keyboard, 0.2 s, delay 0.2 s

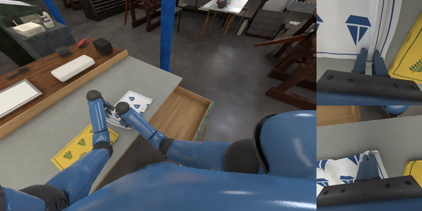R -199 702 317, -3 100 1, -48 0 -88, 2. L -379 702 401, 0 100 0, -46 0 -89, 19. Base. Head -11 55. Camera 1542, 0 82 57, 100 0 0

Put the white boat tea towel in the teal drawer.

R> x1 L> a2 s4 z23
